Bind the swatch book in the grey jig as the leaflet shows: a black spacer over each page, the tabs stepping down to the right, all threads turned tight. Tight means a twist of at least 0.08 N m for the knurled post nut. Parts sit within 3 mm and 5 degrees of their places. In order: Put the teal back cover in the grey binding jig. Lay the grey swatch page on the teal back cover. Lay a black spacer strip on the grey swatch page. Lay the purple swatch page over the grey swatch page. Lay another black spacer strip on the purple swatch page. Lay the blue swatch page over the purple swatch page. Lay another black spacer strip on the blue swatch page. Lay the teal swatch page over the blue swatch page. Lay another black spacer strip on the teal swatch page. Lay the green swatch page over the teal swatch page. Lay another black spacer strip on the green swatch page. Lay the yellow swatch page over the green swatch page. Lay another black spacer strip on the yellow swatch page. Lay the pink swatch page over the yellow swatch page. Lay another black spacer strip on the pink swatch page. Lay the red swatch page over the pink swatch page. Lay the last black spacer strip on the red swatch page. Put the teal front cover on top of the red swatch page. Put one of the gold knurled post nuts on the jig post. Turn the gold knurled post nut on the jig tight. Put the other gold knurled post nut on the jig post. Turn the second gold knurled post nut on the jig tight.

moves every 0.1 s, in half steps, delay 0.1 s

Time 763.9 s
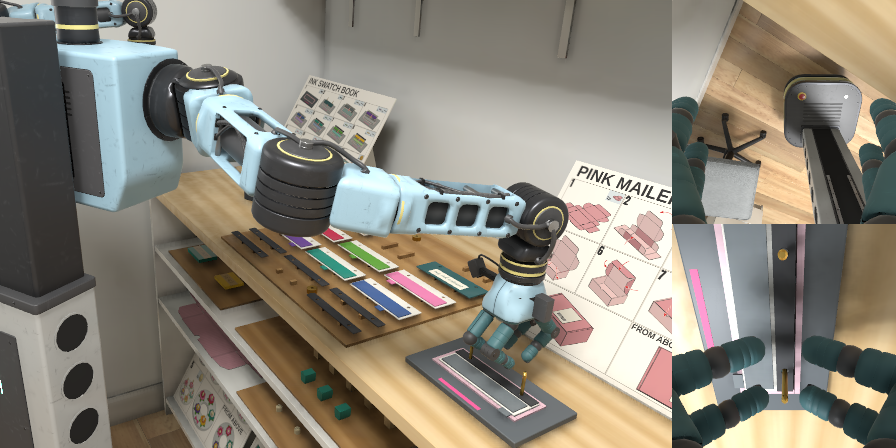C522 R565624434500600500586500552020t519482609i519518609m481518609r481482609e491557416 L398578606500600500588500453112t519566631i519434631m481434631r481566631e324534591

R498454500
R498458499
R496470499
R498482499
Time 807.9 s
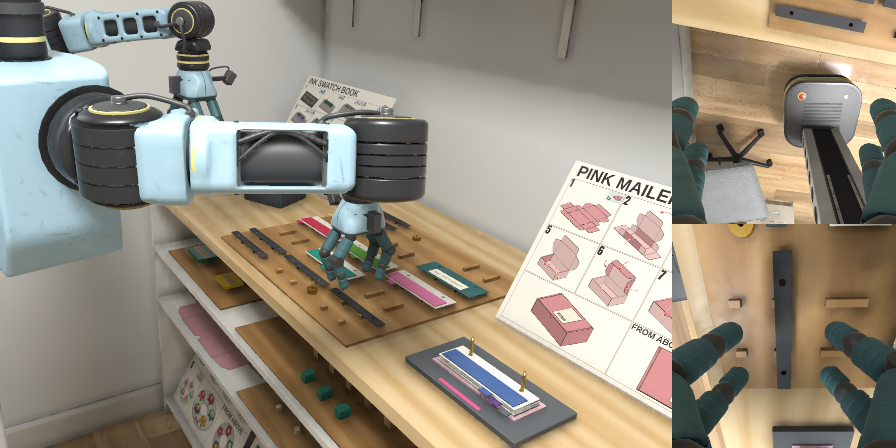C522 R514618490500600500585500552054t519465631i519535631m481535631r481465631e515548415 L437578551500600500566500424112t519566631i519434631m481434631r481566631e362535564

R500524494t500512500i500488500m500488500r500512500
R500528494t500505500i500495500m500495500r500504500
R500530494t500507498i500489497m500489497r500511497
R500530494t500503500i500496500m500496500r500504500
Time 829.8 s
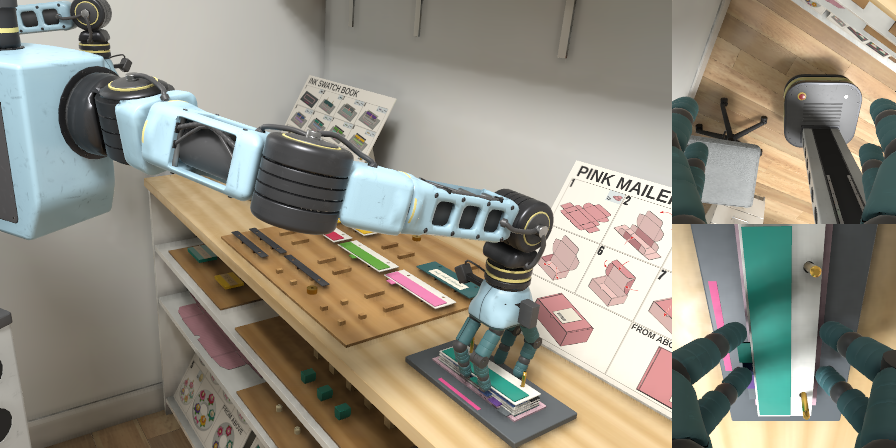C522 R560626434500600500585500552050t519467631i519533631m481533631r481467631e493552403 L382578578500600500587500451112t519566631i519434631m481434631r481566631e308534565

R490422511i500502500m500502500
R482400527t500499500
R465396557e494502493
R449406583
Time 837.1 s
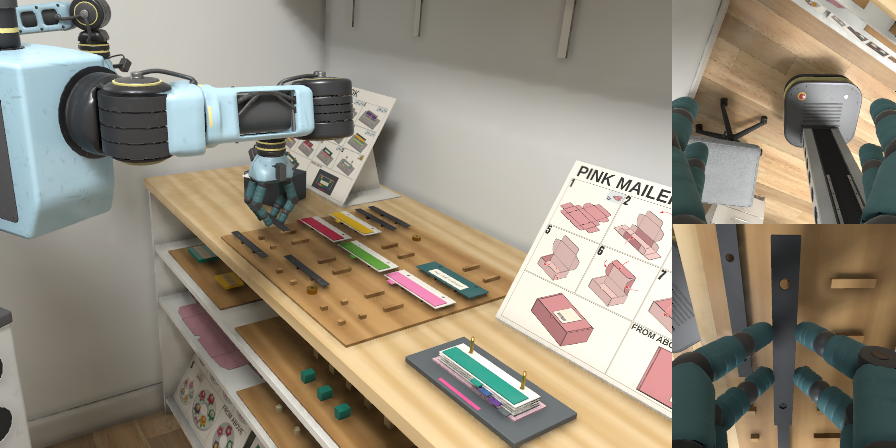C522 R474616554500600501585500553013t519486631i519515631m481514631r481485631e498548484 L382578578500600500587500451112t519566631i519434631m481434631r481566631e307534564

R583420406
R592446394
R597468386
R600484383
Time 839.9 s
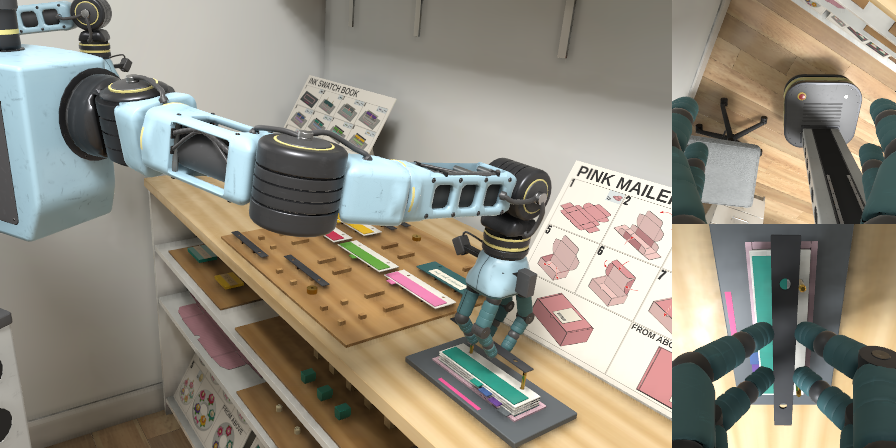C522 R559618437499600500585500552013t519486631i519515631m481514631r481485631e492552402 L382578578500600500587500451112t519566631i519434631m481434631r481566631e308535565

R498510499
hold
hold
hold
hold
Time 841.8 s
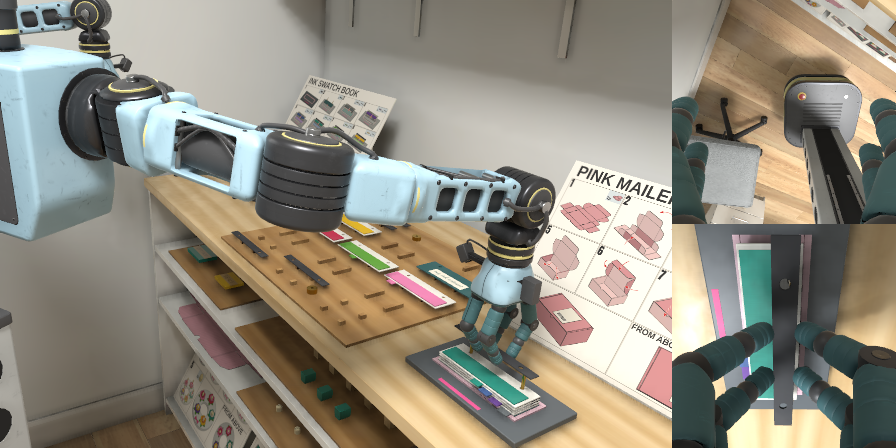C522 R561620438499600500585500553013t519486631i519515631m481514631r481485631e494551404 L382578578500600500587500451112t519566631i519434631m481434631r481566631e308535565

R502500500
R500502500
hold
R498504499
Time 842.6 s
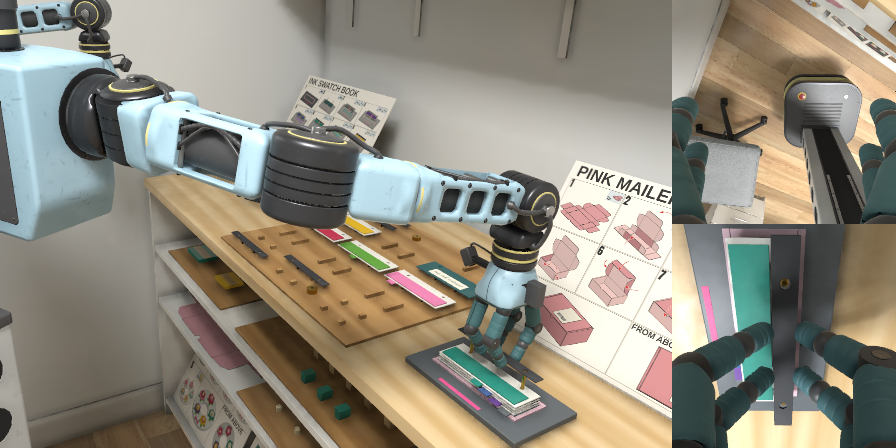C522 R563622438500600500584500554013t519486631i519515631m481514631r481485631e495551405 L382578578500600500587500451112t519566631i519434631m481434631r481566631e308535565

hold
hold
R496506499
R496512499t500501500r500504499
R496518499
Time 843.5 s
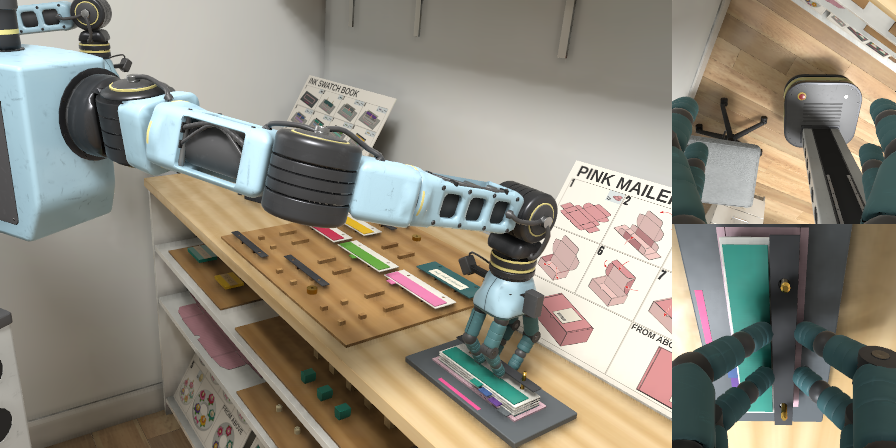C522 R563625438500600500584500554013t519485631i519515631m481514631r481485631e496551406 L382578578500600500587500451112t519566631i519434631m481434631r481566631e308535565

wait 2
Ri500498500m500497499r500503499
R498496500t500501500i500499500m500499500r500501500
R498494500t500499500i500501500m500501500r500499500
R498488500t500496500i500503500m500503500r500497500
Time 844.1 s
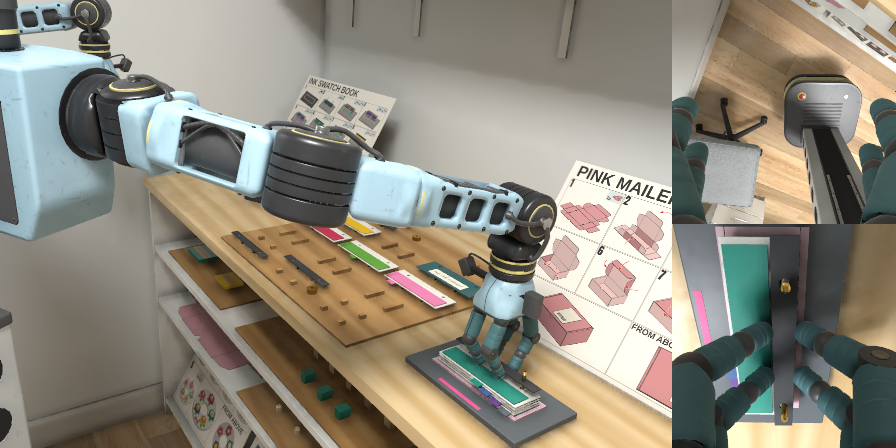C522 R562626438500600500584500554014t519485631i519515631m481514631r481485631e496551406 L382578578500600500587500451112t519566631i519434631m481434631r481566631e308535565

R498474499t500494500i500505500m500505500r500495500
R496456501t500484500i500516500m500516500r500484500
R491428515t500482500i500518500m500519500r500482500
R486408535m500515500
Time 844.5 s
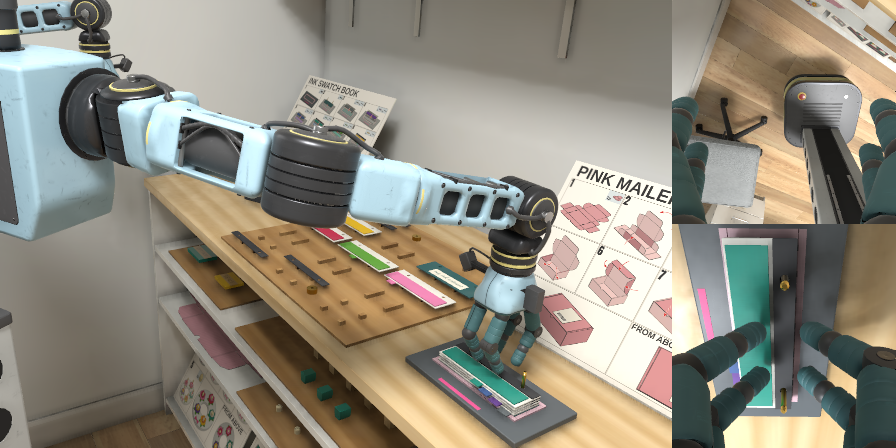C522 R563623438500600500584500554027t519478631i519521631m481520631r481479631e495551405 L382578578500600500587500451112t519566631i519434631m481434631r481566631e308535565

R475404564
R464412592t500498500
R453432615
R449452631
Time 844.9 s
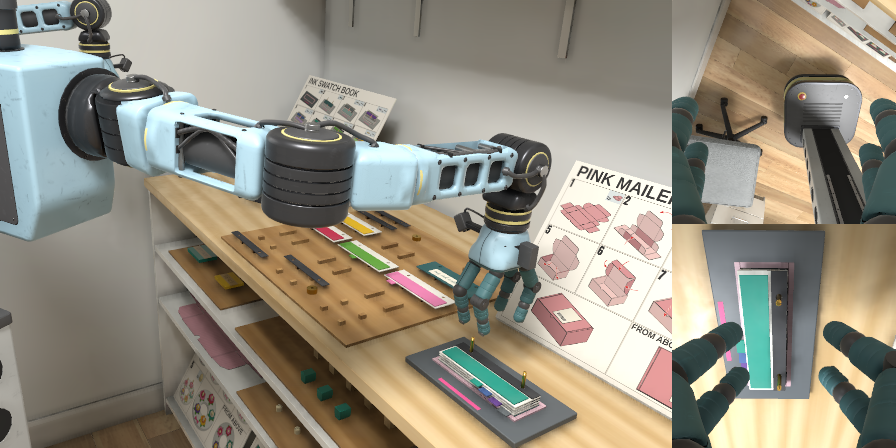C522 R560609445500600500584500554054t519464631i519535631m481534631r481465631e495550405 L382578578500600500587500451112t519566631i519434631m481434631r481566631e308535565

R447472638
R443486641
R444494643
R442496643
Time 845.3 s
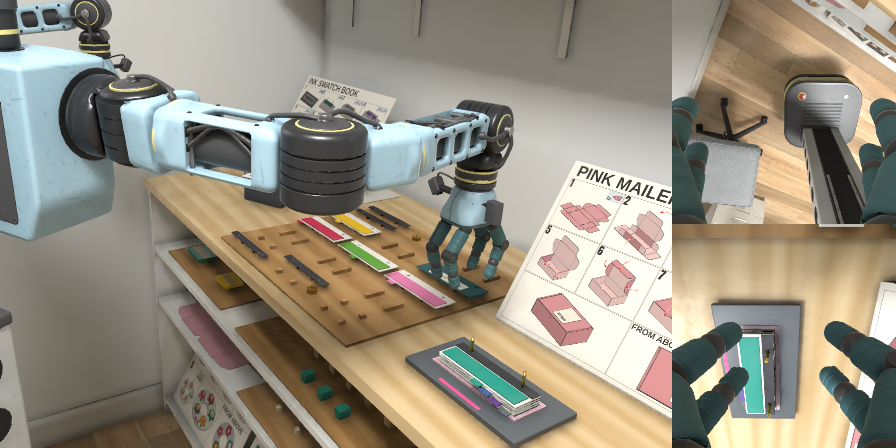C522 R552603466500600500585500553055t519464631i519535631m481535631r481465631e499548411 L382578578500600500587500451112t519566631i519434631m481434631r481566631e308535565

R441498641
R441498641e531486587
R441498641e531482595 Le500498500
R441498641502502500500e526480603
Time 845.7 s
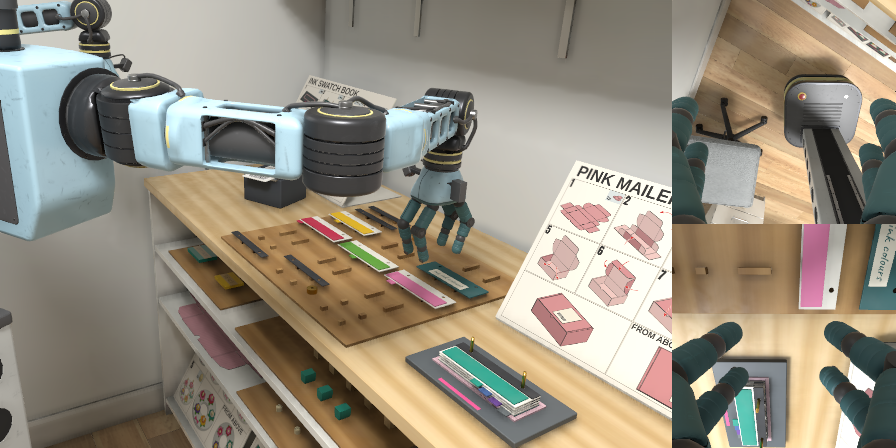C522 R545603485500600500585500553055t519464631i519535631m481535631r481465631e505547423 L382578578500600500587500451112t519566631i519434631m481434631r481566631e308535565

R441498641
R441498639
R439502640
R438510638
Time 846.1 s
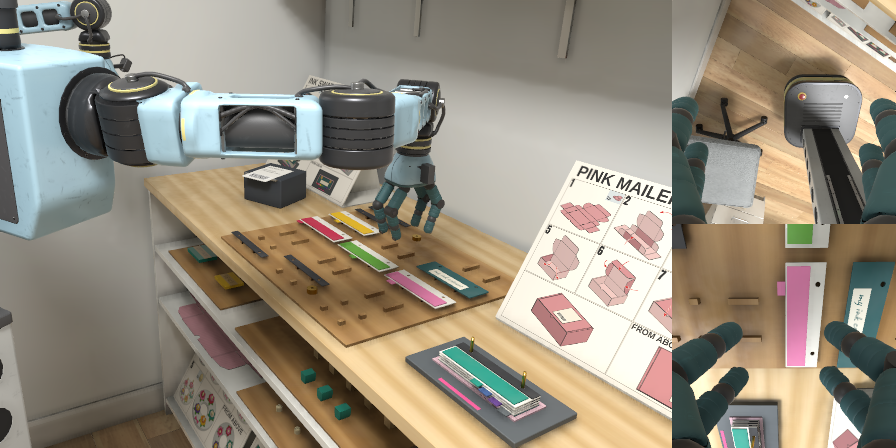C522 R535603510500600500585500553055t519464631i519535631m481535631r481465631e509544439 L382578578500600500587500451112t519566631i519434631m481434631r481566631e307534565

R440524635
R443542630
R450564612e478518613
R459582591e476524597
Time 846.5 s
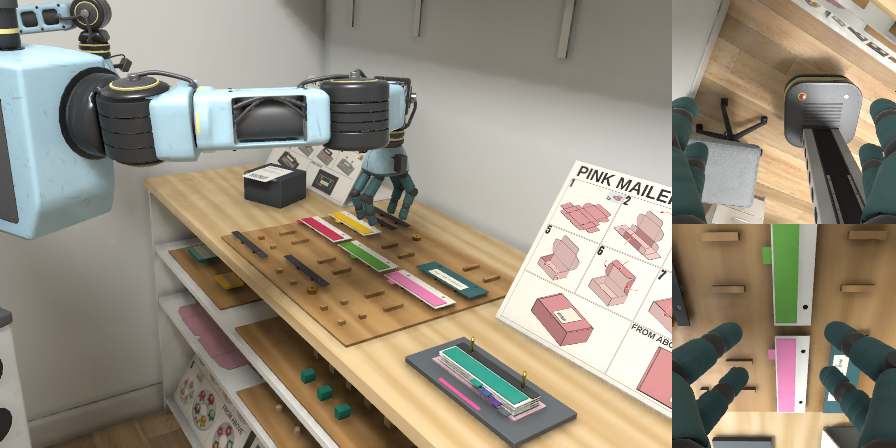C522 R527606532500600500585501553055t519464631i519535631m481535631r481465631e508544457 L382578578500600500587500451112t519566631i519434631m481434631r481566631e307534565

R473582556
R485570529
R494546510
hold
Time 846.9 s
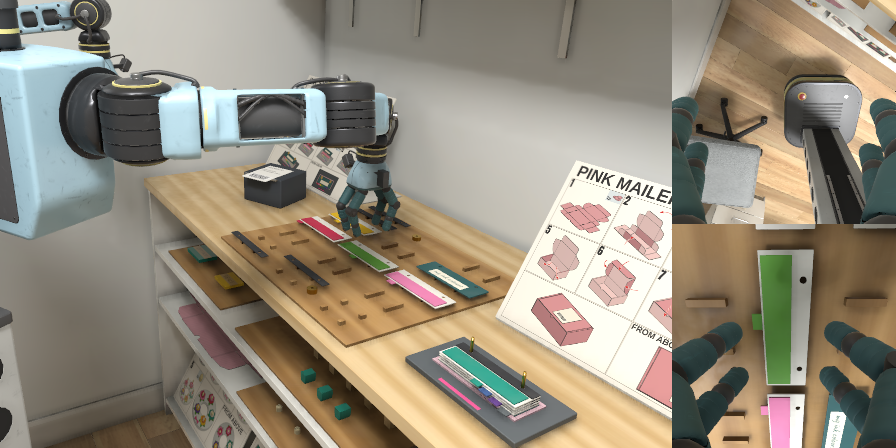C522 R521618543500600500585501553055t519464631i519535631m481535631r481465631e505548470 L382578578500600500587500451112t519566631i519434631m481434631r481566631e307535564

hold
hold
hold
hold
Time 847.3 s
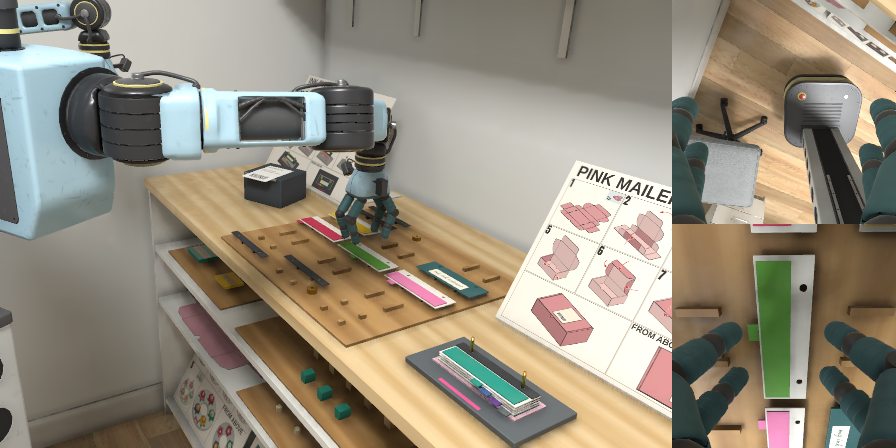C522 R521621544500600500585500553055t519464631i519535631m481535631r481465631e505549470 L382578578500600500587500451112t519566631i519434631m481434631r481566631e307535564

hold
hold
R499498496
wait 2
R499500496
hold
R500500498
hold
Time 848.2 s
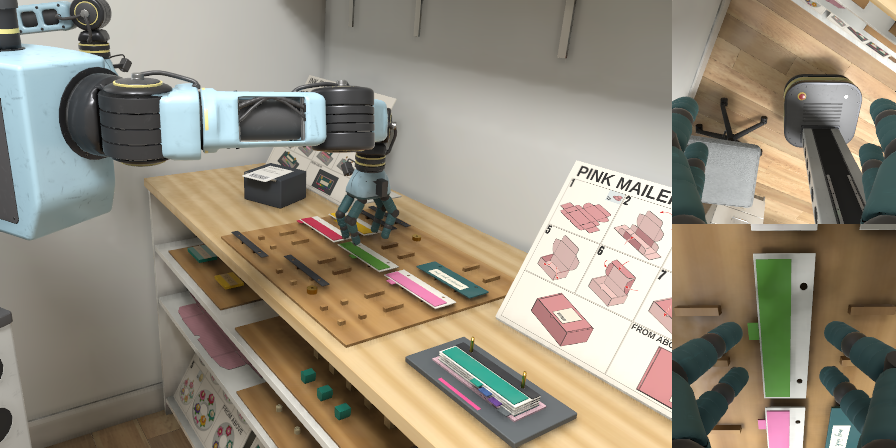C522 R522622543500600500585500553055t519464631i519535631m481535631r481465631e505549470 L382578578500600500587500451112t519566631i519434631m481434631r481566631e307535564

R500500498
R498512499
R498526499500502500500
R498542499
R500550500
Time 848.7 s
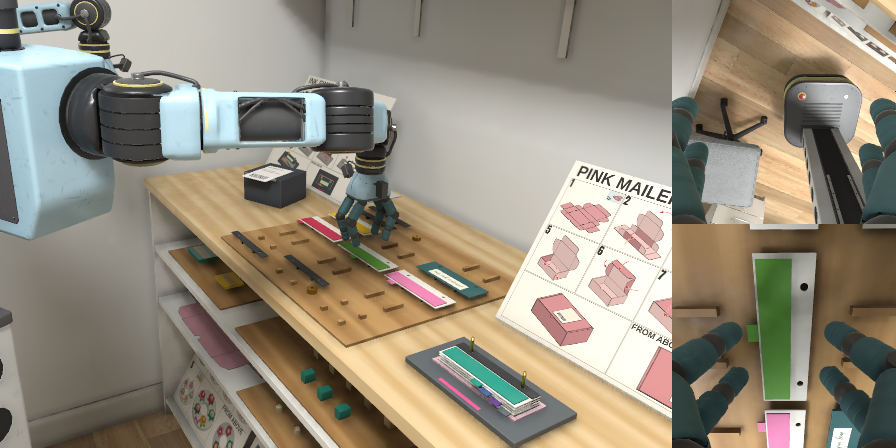C522 R522622543500600500585500553055t519464631i519535631m481535631r481465631e505550470 L382578578500600500587500451112t519566631i519434631m481434631r481566631e307535564

R500546498
R500536498
R500522498
hold
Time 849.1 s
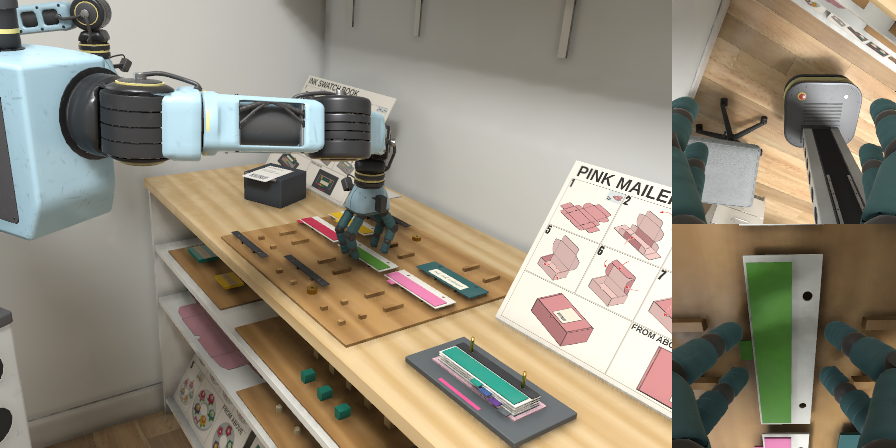C522 R522630544500600500585500552055t519464631i519535631m481535631r481465631e504553472 L382578578500600500587500451112t519566631i519434631m481434631r481566631e307535564

hold
hold
hold
Rt500505500i500495500m500495500r500505500
hold
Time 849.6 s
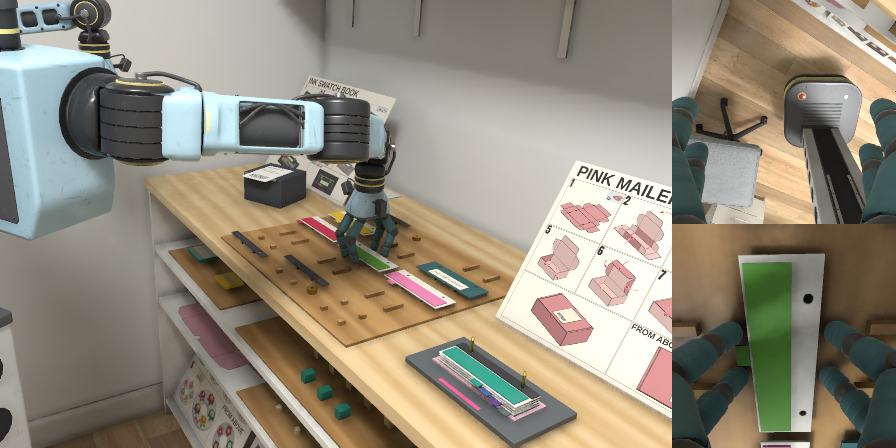C522 R522632544500600500585500552055t519464631i519535631m481535631r481465631e504554472 L382578578500600500587500451112t519566631i519434631m481434631r481566631e307535564

Rt500502500i500499500m500499500r500501500
Rt500504499i500494499m500494499r500506499
hold
Ri500494499m500494499
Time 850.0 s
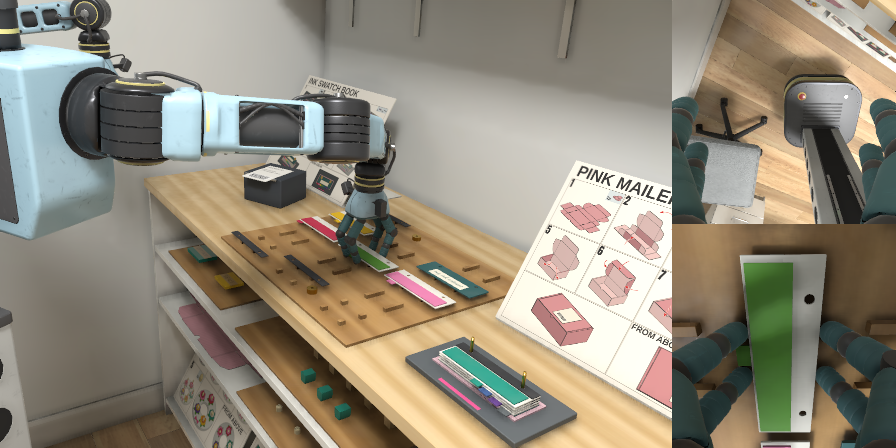C522 R522632544500600500585500552047t519468631i519532631m481532631r481468631e504554472 L382578578500600500587500451112t519566631i519434631m481434631r481566631e307535564

R498496499r500505500
R498480499
R499458496
R503426487
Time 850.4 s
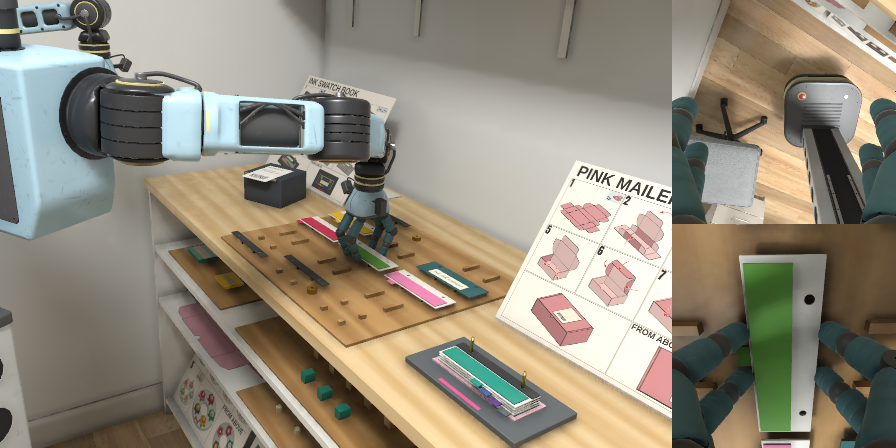C522 R522631544500600500585500552045t519469631i519530631m481530631r481469631e504554472 L382578578500600500587500451112t519566631i519434631m481434631r481566631e307535564

R507398471
R516384448e520450441 Le502502501
R524384424
R532400399498500500500
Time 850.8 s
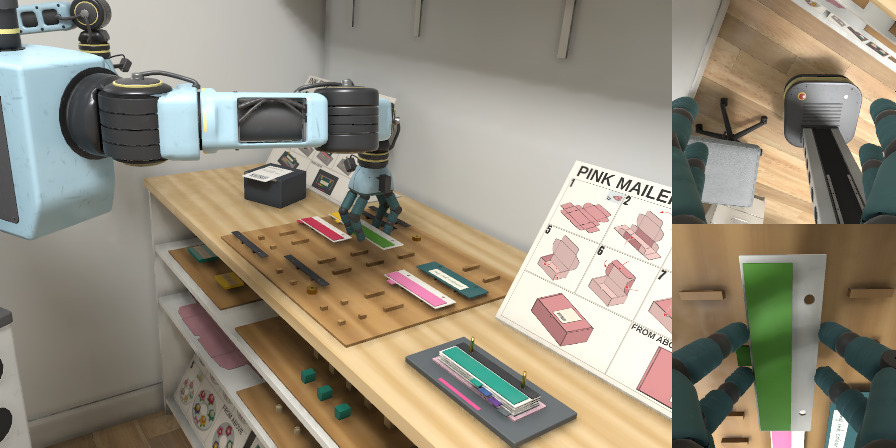C522 R523616539500600501585499552045t519469631i519530631m481530631r481470631e506548466 L382578578500600500587500451112t519566631i519434631m481434631r481566631e307535564

R537420379
R542446365
R544468359
R545486354
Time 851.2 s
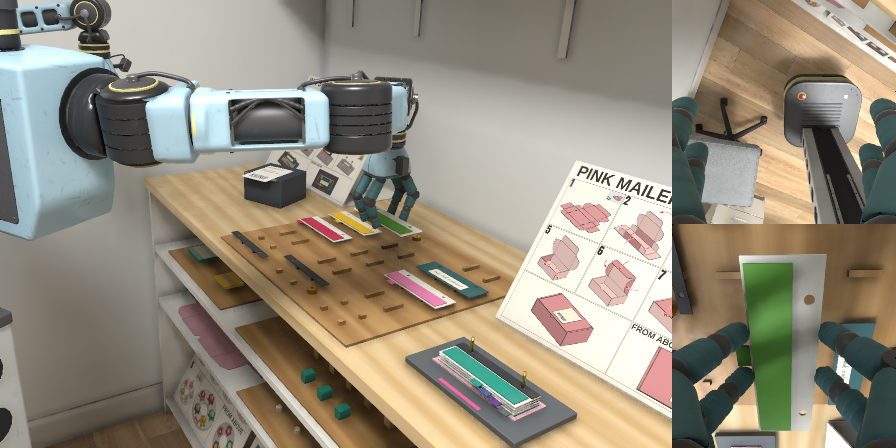C522 R529604522500600501585499552045t519469631i519530631m481530631r481470631e509544450 L382578578500600500587500451112t519566631i519434631m481434631r481566631e307535565

R546494352
R546498350
R543500348
R543500348
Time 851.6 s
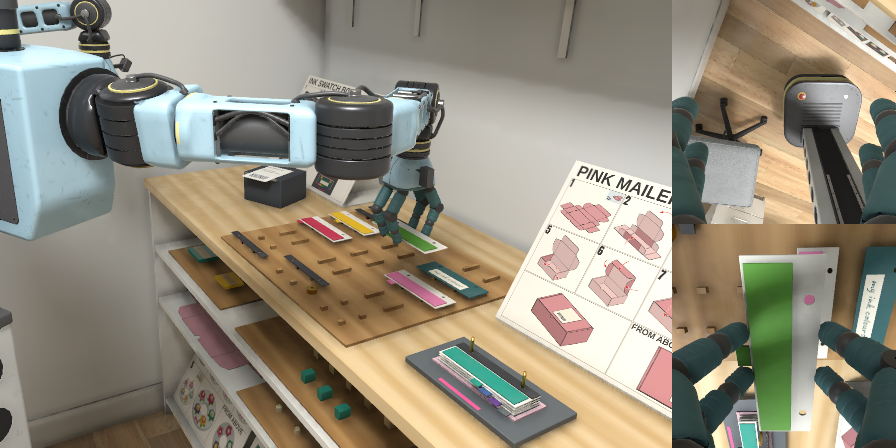C522 R536603499500600501585500552045t519469631i519530631m481530631r481470631e507546430 L382578578500600500587500451112t519566631i519434631m481434631r481566631e307535565

R543500348
R542500349
R542500349
R542500349e452520428
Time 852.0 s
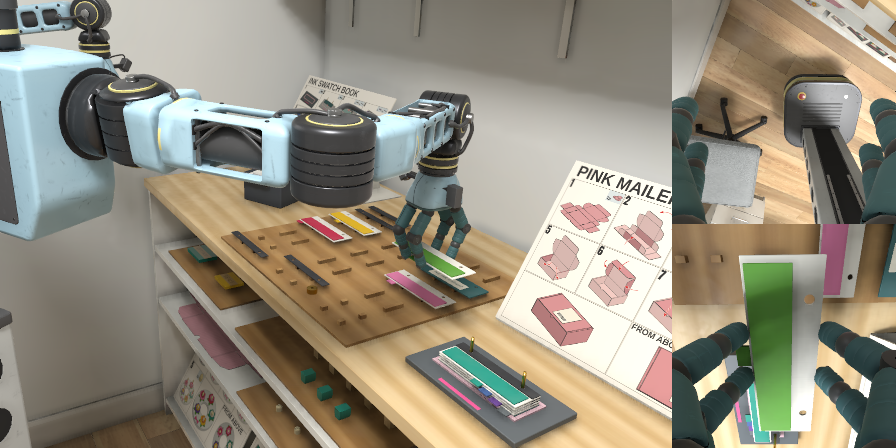C522 R543603476500600501585500552045t519469631i519530631m481530631r481470631e501548414 L382578578500600500587500451112t519566631i519434631m481434631r481566631e307535565

R540504349e452520434
R538514352e457520445
R537528356500500500500
R536548367
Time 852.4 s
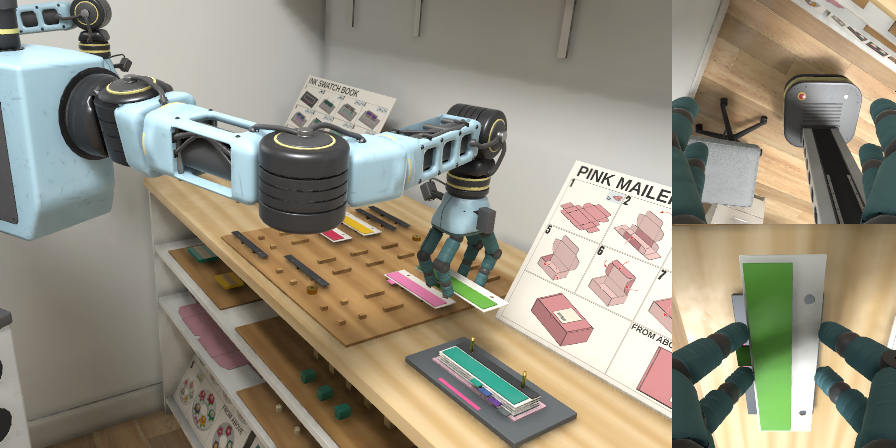C522 R550604454500600500585500552045t519469631i519530631m481530631r481470631e494551403 L382578578500600500587500451112t519566631i519434631m481434631r481566631e308535565

R530564383
R520570416
R511566448
R504552474
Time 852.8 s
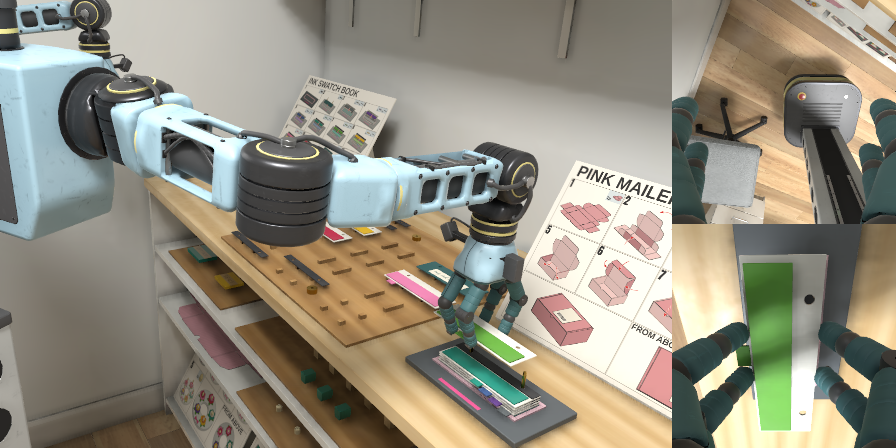C522 R555614437499600501585500552045t519469631i519530631m481530631r481470631e489552398 L382578577500600500587500451112t519566631i519434631m481434631r481566631e308535565

R499538488
hold
R498510499
hold
